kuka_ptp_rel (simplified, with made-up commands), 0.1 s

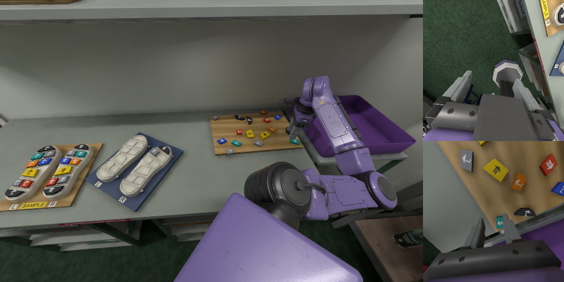R joints 115 144 91 106 18 143 -121, 92 -668 928, 1 1 -100, 40 -92 0, 39. L joints 152 52 44 92 -15 -120 69, 484 332 1131, 0 0 -100, 0 -100 0, 94. Torso joints 702. Base. Head -54 48. Camera 96 -64 1416, 39 -54 -75, -81 -59 0

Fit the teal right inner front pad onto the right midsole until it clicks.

R: PTP_REL {A1 0.87, A2 0.25, A3 -0.64, A4 -1.10, A5 -0.46, A6 -0.88, A7 0.98}
